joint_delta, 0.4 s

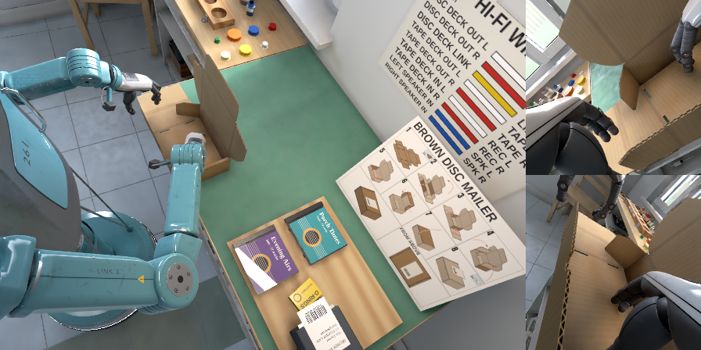R joints 47 22 -74 90 40 -48 10, 441 4 797, 1 0 -100, 55 83 0, 80, tips 11 1 126, 21 98 126, 4 94 125. L joints -8 12 -16 128 -10 -80 31, 370 209 835, 0 0 -100, -98 -20 0, 60, tips 15 -10 125, 21 -84 126, 4 -84 125. Torso joints 348. Base. Camera 289 -439 1660, 32 32 -89, 87 -47 14

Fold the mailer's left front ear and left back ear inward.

R489503495488501517493506t504495499i500500500m500504501 L629491402358427462676504t500502500i500499500m500498500 B500500500
